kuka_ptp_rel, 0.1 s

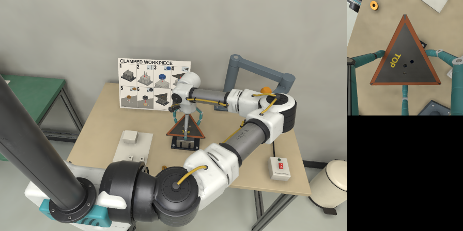R joints 93 47 -110 113 84 -73 66, 534 -199 123, 0 0 -100, 100 0 0, 109, tips 0 -61 199, 54 30 200, -52 30 199. Torso joints 482. Base. Camera -166 -232 1016, 65 9 -75, 13 -99 -1

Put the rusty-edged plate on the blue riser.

PTP_REL {A1 -0.09, A2 -0.08, A3 0.05, A4 -0.17, A5 0.10, A6 0.04, A7 0.38}
GRIP(94.7)
